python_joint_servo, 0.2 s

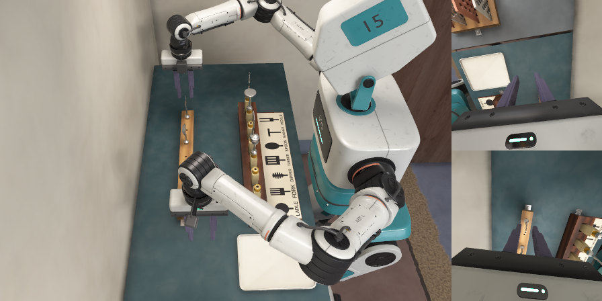R joints 122 40 -120 74 -64 89 -63, 541 -302 148, 0 0 -100, -100 0 0, 30. L joints 125 46 -112 90 -66 94 -50, 480 270 179, 0 0 -100, 100 0 0, 43. Torso joints 256. Base. Camera 438 804 1106, -2 -66 -75, -100 3 0
right.servo_j([2.126, 0.691, -2.097, 1.290, -1.125, 1.553, -1.092])
right.gripper.move(0.030)
left.servo_j([2.185, 0.803, -1.952, 1.579, -1.157, 1.645, -0.864])
left.gripper.move(0.043)
torso.move(0.256)
base.move(0.000, 0.000, 0.000)

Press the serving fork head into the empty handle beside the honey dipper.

right.servo_j([2.124, 0.692, -2.113, 1.301, -1.123, 1.532, -1.085])
left.servo_j([2.186, 0.802, -1.951, 1.577, -1.156, 1.647, -0.865])
